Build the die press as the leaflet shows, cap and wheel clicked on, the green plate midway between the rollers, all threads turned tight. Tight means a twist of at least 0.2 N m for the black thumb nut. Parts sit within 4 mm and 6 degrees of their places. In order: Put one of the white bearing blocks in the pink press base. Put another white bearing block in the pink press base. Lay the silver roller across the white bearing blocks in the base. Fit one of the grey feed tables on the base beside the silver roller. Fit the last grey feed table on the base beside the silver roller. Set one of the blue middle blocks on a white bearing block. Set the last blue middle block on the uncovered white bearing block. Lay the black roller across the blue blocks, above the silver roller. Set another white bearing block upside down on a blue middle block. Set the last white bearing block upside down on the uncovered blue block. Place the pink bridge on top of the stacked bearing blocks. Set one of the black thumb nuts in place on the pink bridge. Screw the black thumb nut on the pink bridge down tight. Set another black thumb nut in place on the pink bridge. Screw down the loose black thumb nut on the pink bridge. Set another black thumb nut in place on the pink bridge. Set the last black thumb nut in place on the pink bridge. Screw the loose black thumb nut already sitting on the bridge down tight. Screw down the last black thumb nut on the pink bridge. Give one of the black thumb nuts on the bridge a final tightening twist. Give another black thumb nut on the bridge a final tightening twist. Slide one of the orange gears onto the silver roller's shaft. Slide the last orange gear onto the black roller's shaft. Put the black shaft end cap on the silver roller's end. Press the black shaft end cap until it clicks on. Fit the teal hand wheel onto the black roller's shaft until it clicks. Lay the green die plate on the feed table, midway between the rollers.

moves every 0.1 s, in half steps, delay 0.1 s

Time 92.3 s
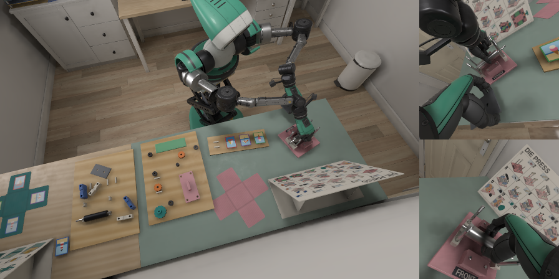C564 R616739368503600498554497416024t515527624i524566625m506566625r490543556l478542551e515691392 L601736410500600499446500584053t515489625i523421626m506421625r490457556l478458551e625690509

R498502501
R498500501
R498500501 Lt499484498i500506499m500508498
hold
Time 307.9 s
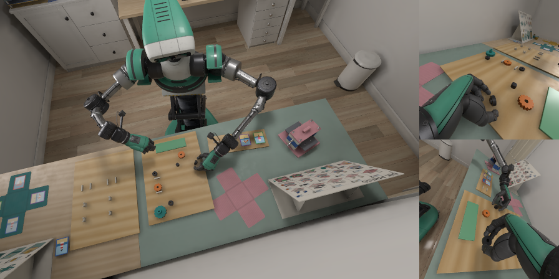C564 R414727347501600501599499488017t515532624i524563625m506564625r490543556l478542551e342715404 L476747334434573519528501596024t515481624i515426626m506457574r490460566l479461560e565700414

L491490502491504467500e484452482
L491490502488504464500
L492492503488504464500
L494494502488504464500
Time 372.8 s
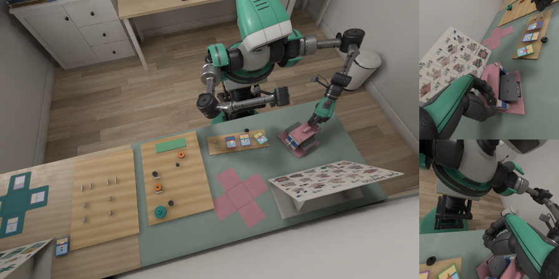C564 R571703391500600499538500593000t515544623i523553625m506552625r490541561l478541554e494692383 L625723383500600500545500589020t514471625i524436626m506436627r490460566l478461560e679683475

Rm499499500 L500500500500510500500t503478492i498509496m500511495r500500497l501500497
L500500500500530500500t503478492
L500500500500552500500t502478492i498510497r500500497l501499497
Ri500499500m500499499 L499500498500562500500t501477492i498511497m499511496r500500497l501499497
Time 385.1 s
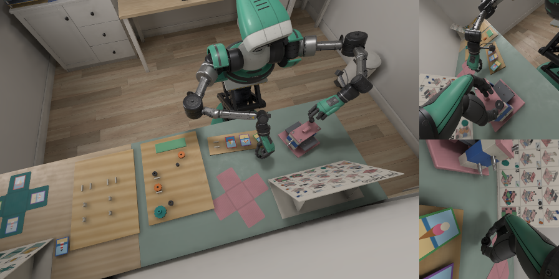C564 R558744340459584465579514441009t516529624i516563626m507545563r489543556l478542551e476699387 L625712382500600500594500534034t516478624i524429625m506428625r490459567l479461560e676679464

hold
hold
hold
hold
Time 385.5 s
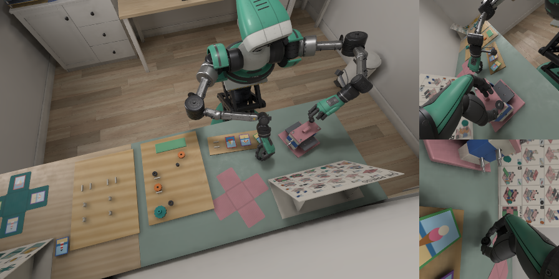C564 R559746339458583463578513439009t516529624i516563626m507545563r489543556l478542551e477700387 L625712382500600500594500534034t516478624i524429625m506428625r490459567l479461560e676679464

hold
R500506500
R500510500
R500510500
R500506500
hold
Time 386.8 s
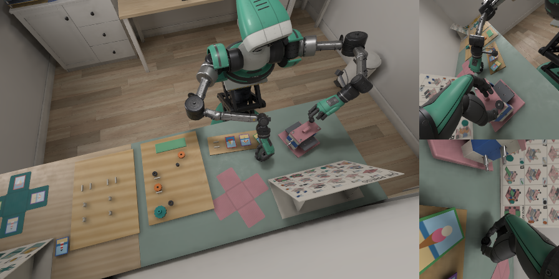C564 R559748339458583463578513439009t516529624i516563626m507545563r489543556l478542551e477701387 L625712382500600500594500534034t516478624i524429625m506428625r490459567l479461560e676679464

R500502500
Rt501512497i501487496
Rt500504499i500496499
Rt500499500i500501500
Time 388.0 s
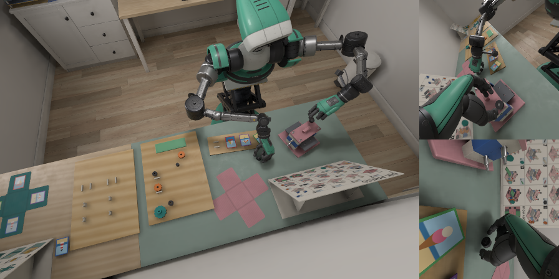C564 R559749339458583463578513439024t516519624i515574626m507543569r490542560l478540554e477701387 L625712382500600500594500534034t516478624i524429625m506428625r490459567l479461560e676679464

Rm500501504
Rr500499504l501499504
Rr500500502l500500502
hold
hold
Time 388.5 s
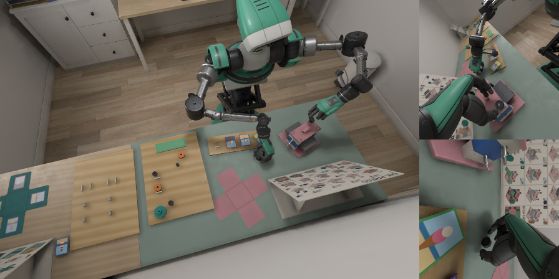C564 R559749339458583463578513439025t515519624i515574625m507544574r490540566l478539559e477701387 L625712382500600500594500534034t516478624i524429625m506428625r490459567l479461560e676679464

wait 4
R498498501504500495500
R497498500507502490500
R496496498514504482500
R495496496518504474500
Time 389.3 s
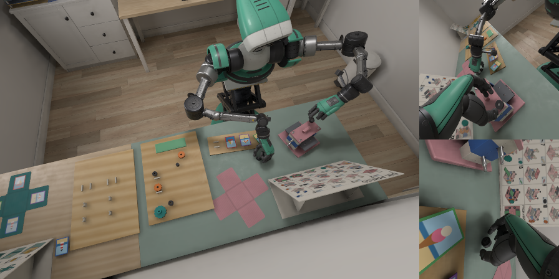C564 R559749339460585466578512439025t515519624i515574625m507544574r490540566l478539559e475701388 L625712382500600500594500534034t516478624i524429625m506428625r490459567l479461560e676679464

R494494495520504470500
R494494495522504469500e466504515
R494494495523504468500
R494496495525504469500
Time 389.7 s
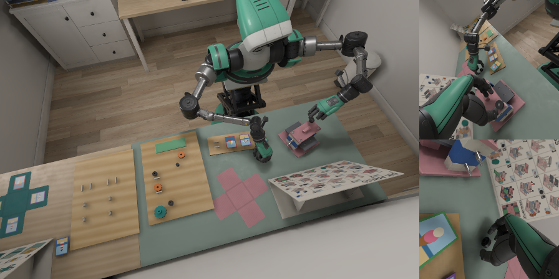C564 R558748339478596480578505438025t515519624i515574625m507544574r490540566l478539559e469703390 L625712382500600500594500534034t516478624i524429625m506428625r490459567l479461560e676679464

R494498495526502471500
R494498495528502474500
R494498495529500476500
R495500494529500476500
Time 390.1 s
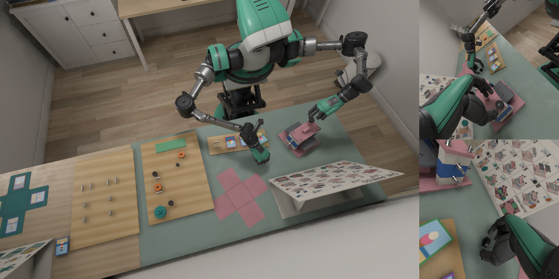C564 R558748338499600499578500437025t515519624i515574625m507544574r490540566l478539559e464705393 L625712382500600500594500534034t516478624i524429625m506428625r490459567l479461560e676679464

R495500494529500476500
R495500494531500475500
R494502495531500475500
R495504496529502476500
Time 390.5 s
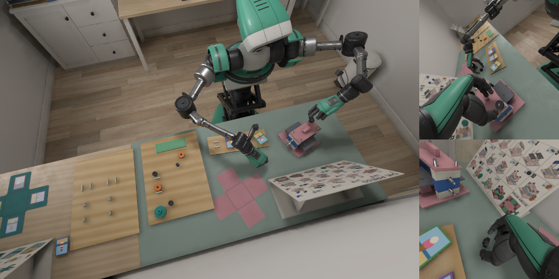C564 R557748338517596522578500437025t515519624i515574625m507544574r490540566l478539559e464709394 L625712382500600500594500534034t516478624i524429625m506428625r490459567l479461560e676679464

R496504495529502476500
R496504495529500476500
R496506495529500476500
R496506495526500478500
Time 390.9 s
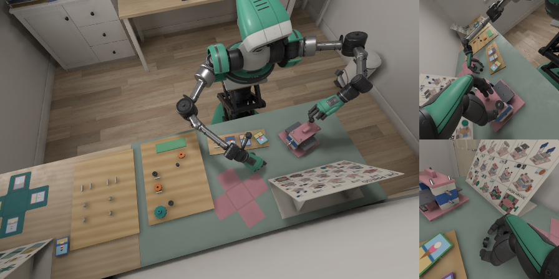C564 R557748338534584542577500437025t515519624i515574625m507544574r490540566l478539559e465714394 L625712382500600500594500534034t516478624i524429625m506428625r490459567l479461560e676679464

R498504497521500485500e510510497
R499502498514500489500
hold
hold
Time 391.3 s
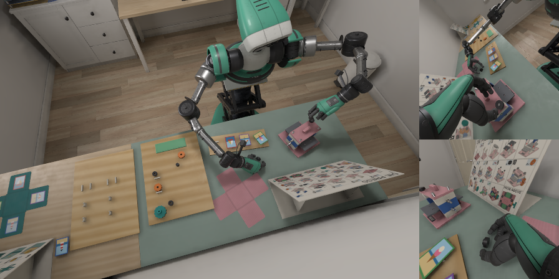C564 R557749337544571554577500437025t515519624i515574625m507544574r490540566l478539559e468717394 L625712382500600500594500534034t516478624i524429625m506428625r490459567l479461560e676679464

hold
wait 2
R498500501
R496500501t500503500i500498500
Rt500505500i500496500
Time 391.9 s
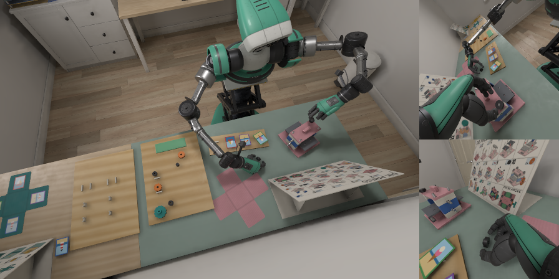C564 R557749337545571555577500437025t515519624i515574625m507544574r490540566l478539559e468718394 L625712382500600500594500534034t516478624i524429625m506428625r490459567l479461560e676679464

hold
Rt500504500i500496500
Rt500504500i500496500
hold
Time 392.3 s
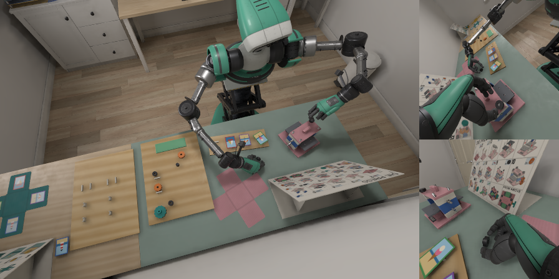C564 R556749337545571555577500437017t515525624i515570625m507544574r490540566l478539559e467718394 L625712382500600500594500534034t516478624i524429625m506428625r490459567l479461560e676679464

Rt500504500i500496500
Rt500504500i500496500
Rt500504500i500496500
Rt500504500i500496500
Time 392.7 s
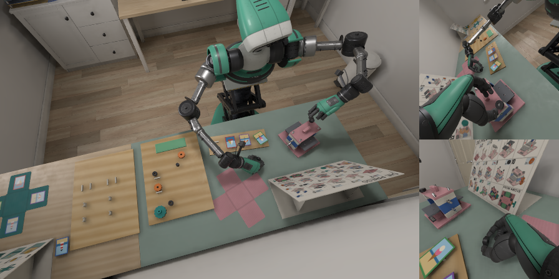C564 R556749337545571555577500437011t515529624i515566625m507544574r490540566l478539559e467718394 L625712382500600500594500534034t516478624i524429625m506428625r490459567l479461560e676679464

Rt500503499i501497499
Rt501509497i502491497m500500498r500500498l501500498
Rt501514495i502486495m500500497r500500497
Rt501515496i502486496l501501497
Rt501514496m500500497r500500497
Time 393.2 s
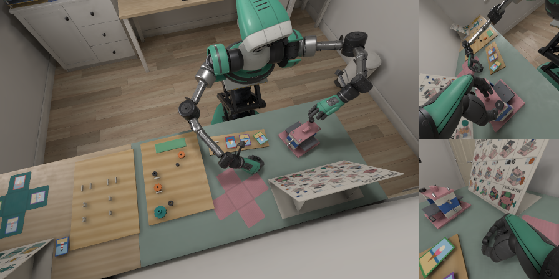C564 R556749337545571555577500437009t515530624i516564625m507544572r490540564l479539558e467718394 L625712382500600500594500534034t516478624i524429625m506428625r490459567l479461560e676679464

Rm500500497r500500497l501500498
Rm500500497l500500498
Rm500500497r500500497l500500498
hold
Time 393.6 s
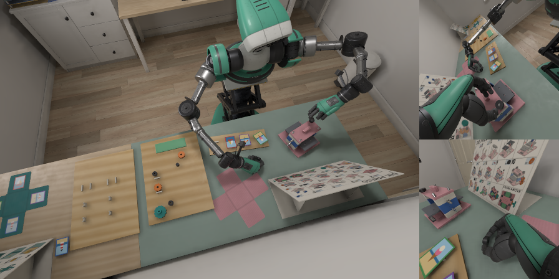C564 R556749337545571555577500437009t515531624i516564625m507544568r490540560l479540555e467718394 L625712382500600500594500534034t516478624i524429625m506428625r490459567l479461560e676679464

Rm500500497r500501497l500501498
hold
Rm500500497r500501498l500501498
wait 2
R500496500m500501499r500501499l500501499
R500492500
R501488502495500504500
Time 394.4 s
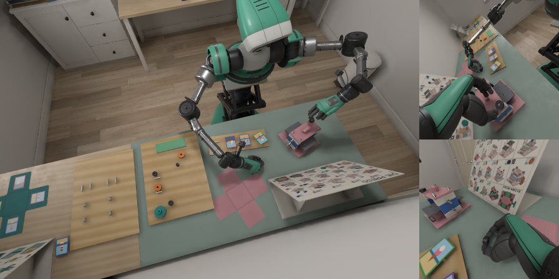C564 R556749337544571555577500437009t515531624i516564625m507544564r490541557l478541552e467718394 L625712382500600500594500534034t516478624i524429625m506428625r490459567l479461560e676679464

R501486502490500507500
R501488502482502513500
R504490502477502519500
R506492501472502523500
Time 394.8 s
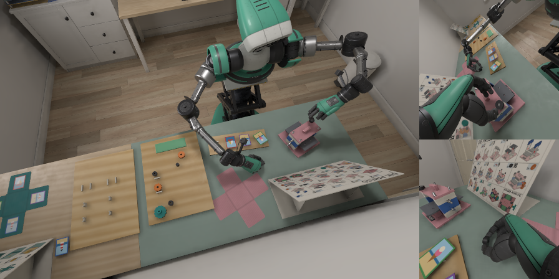C564 R557747337541577549577500436009t515531624i516564625m507545563r490542556l478542551e466715394 L625712382500600500594500534034t516478624i524429625m506428625r490459567l479461560e676679464

R506490501471502524500
R506492501471502524500
R507494502472502526500
R507494502471502524500
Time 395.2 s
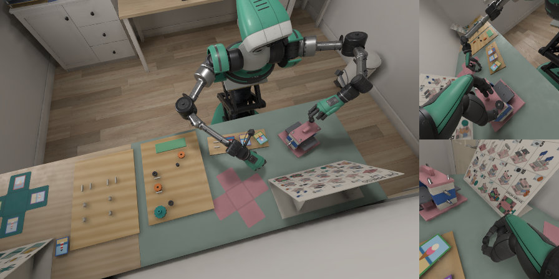C564 R557746337526591531576500435009t515531624i516564625m507545563r490542556l478542551e464710394 L625712382500600500594500534034t516478624i524429625m506428625r490459567l479461560e676679464

R507494502471500524500
R504494502471500524500
R507494502472502523500e504476495
R507498502472502523500
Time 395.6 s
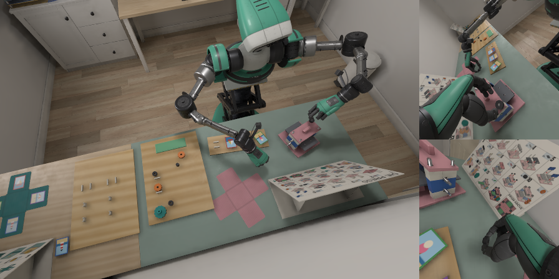C564 R558745336509599510575500434009t515531624i516564625m507545563r490542556l478542551e464706393 L625712382500600500594500534034t516478624i524429625m506428625r490459567l479461560e676679464

R507500502472502526500
R507502502472502526500
R507502502471502524500
R507504502471502524500
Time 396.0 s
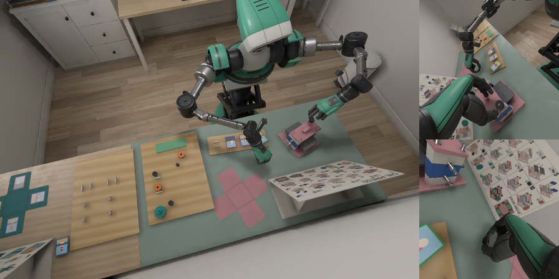C564 R559745336493599491574499433009t515531624i516564625m507545563r490542556l478542551e467702391 L625712382500600500594500534034t516478624i524429625m506428625r490459567l479461560e676679464

R506506501471502524500t503514496r500501499
R506506501471502524500
R506506501471500524500
R507506502471500524500
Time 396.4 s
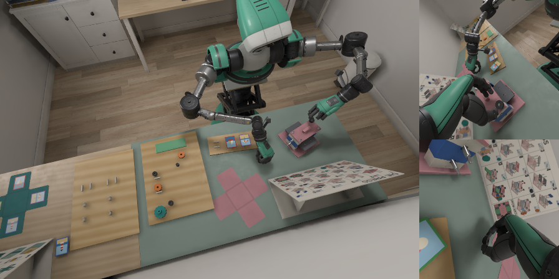C564 R559746335475592470574498432009t516531624i516564625m507545563r490543556l478542551e472701389 L625712382500600500594500534034t516478624i524429625m506428625r490459567l479461560e676679464

R504508502472502526500e532494489
R504508502474502522500e530494490
R506508501479502518500t500514496
R503510500485502514500
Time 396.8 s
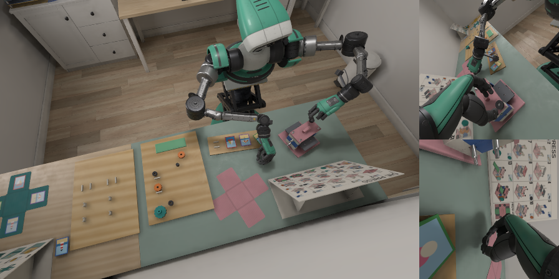C564 R560746334458576451573496432009t517531624i516564625m507545563r490543556l478542551e478700387 L625712382500600500594500534034t516478624i524429625m506428625r490459567l479461560e676679464

R500508500490500507500
hold
hold
R500498500
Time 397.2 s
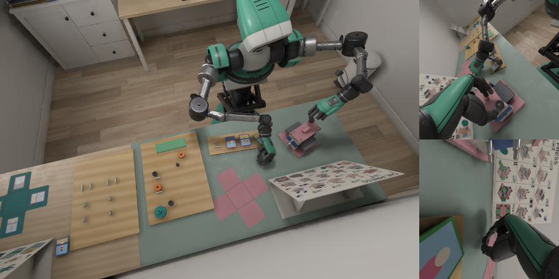C564 R560748334453569445573496432009t516531624i516564625m507545563r490543556l478542551e481701386 L625712382500600500594500534034t516478624i524429625m506428625r490459567l479461560e676679464

hold
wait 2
R500504500
R500510500
R498510501
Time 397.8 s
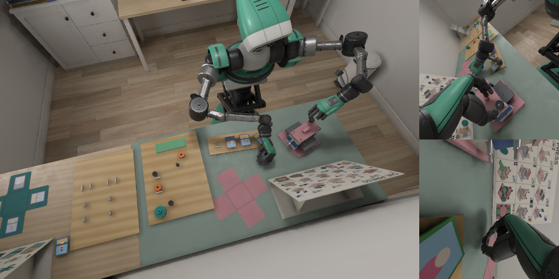C564 R560749334453569445573496432009t516531624i516564625m507545563r490543556l478542551e481701386 L625712382500600500594500534034t516478624i524429625m506428625r490459567l479461560e676679464

R500506500t500510497i501490497
Rt500503499i500496499
Rt500499500i500501500
R498500501t501499500
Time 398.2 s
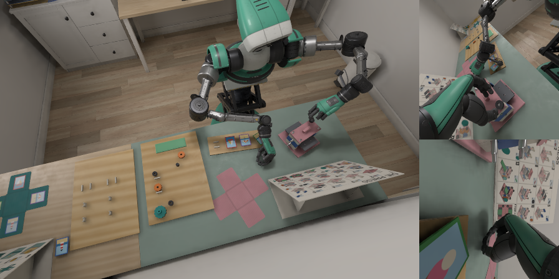C564 R560750334453569445573496432010t516530624i515565625m507545563r490543556l478542551e481702386 L625712382500600500594500534034t516478624i524429625m506428625r490459567l479461560e676679464

Rt501498500i501502500
Rt501498500i501502500
Rt501493500i500506500m500500502r500499501l500499501
R500500500t500489500i499507500m500499505r500499502l500500503
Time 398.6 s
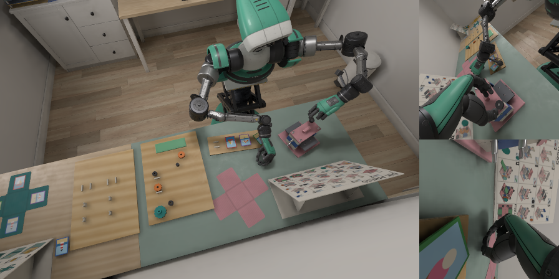C564 R560750334453569445573496432013t515528624i516568625m507545563r490543556l478542551e481702386 L625712382500600500594500534034t516478624i524429625m506428625r490459567l479461560e676679464

Rt500488500i499505500m499500506r500498506l500499504
Rt500490500m499500506r500499504l501498506
Rm499500506l501498503
Rm500499505r500498503
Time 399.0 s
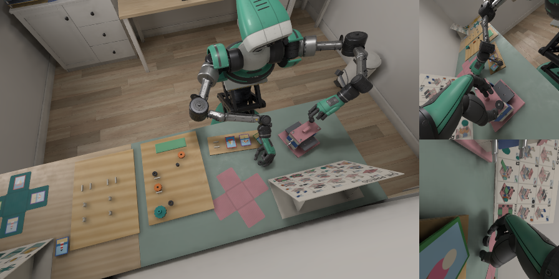C564 R560750334453569445573496432028t515516624i515574625m506544570r490541561l478540556e481702386 L625712382500600500594500534034t516478624i524429625m506428625r490459567l479461560e676679464

Rt501499501r500498503l500500502
Rt501501501r500499503
Rt501502501r500500502
Rt501502500
Rt501503500r500501501
Rt501504500r500501502l501499501
hold
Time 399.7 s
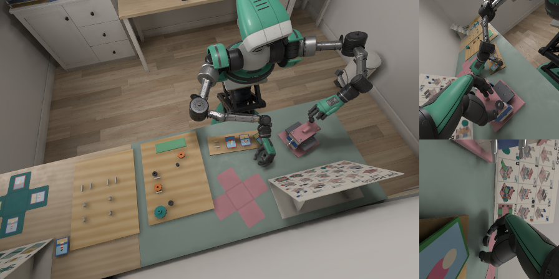C564 R560750334453569445573496432028t515516625i515574625m506543574r490539565l478540559e481702386 L625712382500600500594500534034t516478624i524429625m506428625r490459567l479461560e676679464

Rt502504500
hold
hold
R500496500
R500490500502500499500
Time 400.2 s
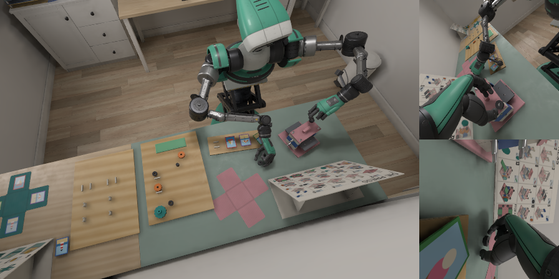C564 R560750334453569445573496432024t515519625i515574625m506543574r490540566l479539560e481702386 L625712382500600500594500534034t516478624i524429625m506428625r490459567l479461560e676679464

R500478500506502495500
R499470498510502490500t499499500
R498464497514504485500
R498464497519504481500
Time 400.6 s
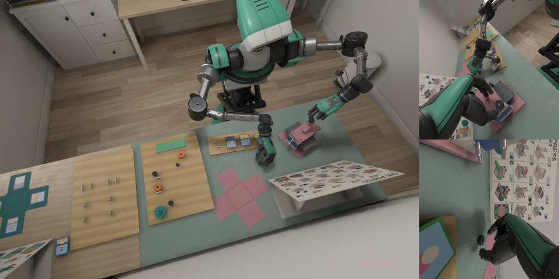C564 R560745334456575450572496431023t516520625i515574625m506543574r490540566l479539560e480701386 L625712382500600500594500534034t516478624i524429625m506428625r490459567l479461560e676679464

R498464497522504479500
R498468497520504480500
R498476497515504486500
R499484498510502490500e494490502
